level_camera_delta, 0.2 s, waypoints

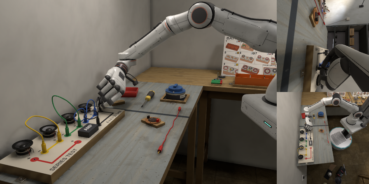R -178 378 1034, -70 64 -32, 35 -8 -93, 0, tips 23 51 155, 26 77 157, 9 64 89, -15 61 80, -31 59 72. Base. Camera 1232, -1 29 96, 100 2 0

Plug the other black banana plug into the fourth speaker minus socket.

R501506498500500500501t505529483i507472479m500499501r500500500l501500500
